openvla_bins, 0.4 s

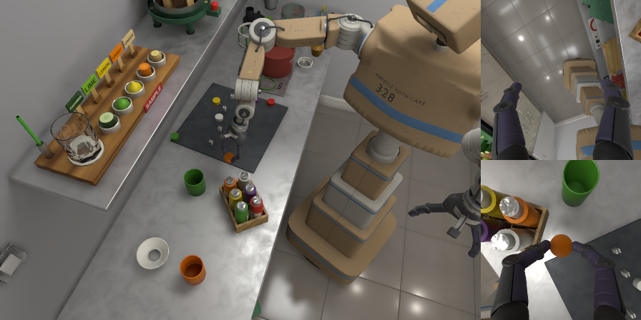R -44 -17 1351, -26 70 66, -61 -65 45, 31, tips 0 -24 145, 0 24 146. L 479 171 811, 1 56 83, -72 -56 40, 126, tips 0 75 146, 0 -74 147. Base. Camera 1260, -1 -56 -83

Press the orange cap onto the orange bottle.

131 160 74 128 114 107 34 128 128 128 128 128 128 128 128 128 128 128 128 255 128 128 128 128 128 128 128 128 128
